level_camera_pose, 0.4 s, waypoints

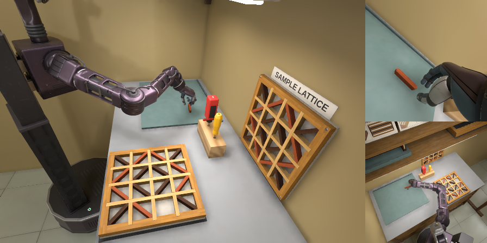R 54 534 861, 0 100 1, 99 0 16, 19, tips 13 24 104, 20 55 105, 6 55 105, -8 34 55, -18 33 50. Base. Camera 614, 3 61 79, 100 -5 0
R514634465500600501599500516019t500500500i500500500m500500500r500500500l500500500 B500500500

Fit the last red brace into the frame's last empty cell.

R518637476500600500600500507019r500499499
